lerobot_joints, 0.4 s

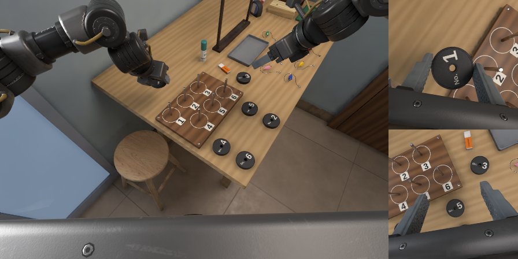R joints 85 47 -73 108 -72 -10 -72, 597 -227 215, 43 36 -83, 64 -77 0, 78. L joints 78 23 -77 99 -81 -35 -39, 614 111 124, 49 -14 -86, -29 -96 0, 59. Torso joints 726. Camera 118 -2 606, 51 -1 -86, -2 -100 0
{"right_j1.pos": 85.3, "right_j2.pos": 47.1, "right_j3.pos": -73.0, "right_j4.pos": 108.1, "right_j5.pos": -71.7, "right_j6.pos": -10.3, "right_j7.pos": -72.3, "right_grip.pos": 70, "left_j1.pos": 77.7, "left_j2.pos": 23.0, "left_j3.pos": -76.7, "left_j4.pos": 98.6, "left_j5.pos": -81.1, "left_j6.pos": -35.1, "left_j7.pos": -39.0, "left_grip.pos": 54, "t1.pos": 726.3}

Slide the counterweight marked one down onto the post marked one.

{"right_j1.pos": 84.7, "right_j2.pos": 47.1, "right_j3.pos": -73.2, "right_j4.pos": 108.1, "right_j5.pos": -71.2, "right_j6.pos": -10.8, "right_j7.pos": -72.6, "right_grip.pos": 70, "left_j1.pos": 87.2, "left_j2.pos": 19.6, "left_j3.pos": -93.6, "left_j4.pos": 113.7, "left_j5.pos": -77.4, "left_j6.pos": -32.9, "left_j7.pos": -19.0, "left_grip.pos": 44, "t1.pos": 731.3}
